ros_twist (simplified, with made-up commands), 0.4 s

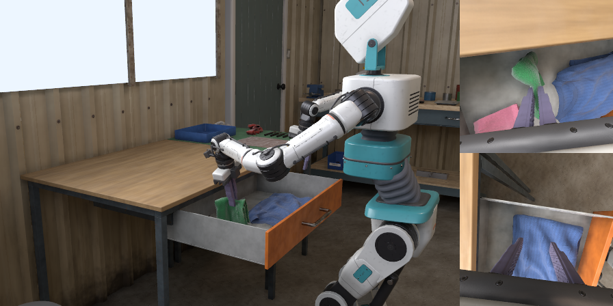R 437 -220 814, 18 -1 -98, -98 -1 -18, 60. L 518 200 745, 1 -33 -95, 0 -95 33, 9. Base. Camera -344 1608 1303, 52 -83 -22, -85 -53 0

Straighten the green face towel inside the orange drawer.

right_twist: {linear: {x: 0.000, y: 0.000, z: 0.000}, angular: {x: 0.00, y: 0.00, z: 0.00}}
right_gripper: {position: 0.060}
left_twist: {linear: {x: -0.021, y: 0.027, z: -0.013}, angular: {x: -0.04, y: 0.00, z: 0.00}}
left_gripper: {position: 0.006}
cmd_vel: {linear: {x: 0.000, y: 0.000}, angular: {z: 0.000}}
